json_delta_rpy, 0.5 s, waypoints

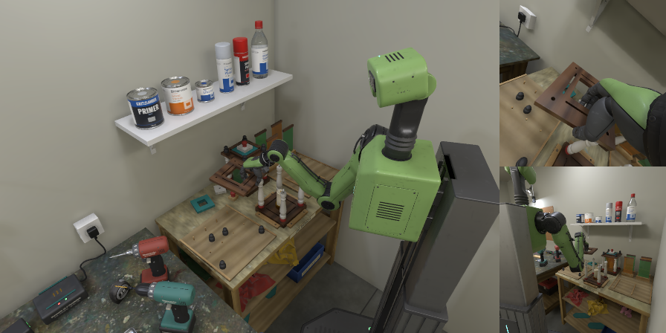R 532 -240 259, 9 -6 -99, 96 -26 10, 42, tips 14 19 124, 23 76 125, 6 76 125, -10 38 59. Base. Camera 163 712 1067, 30 -76 -58, -94 -33 -5

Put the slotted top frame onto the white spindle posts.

{"arm": {"position": {"x": -19.6, "y": 44.7, "z": -1.6}, "rotation": {"roll": -0.8, "pitch": 0.0, "yaw": 9.4}, "grip": 0.28, "thumb": {"thumb_x": 4.3, "thumb_y": 35.6, "thumb_z": -12.1}, "index": {"index_x": -1.7, "index_y": -19.8, "index_z": -4.9}, "middle": {"middle_x": -0.5, "middle_y": -18.8, "middle_z": -6.0}, "ring": {"ring_x": 0.0, "ring_y": -0.1, "ring_z": 0.0}}}
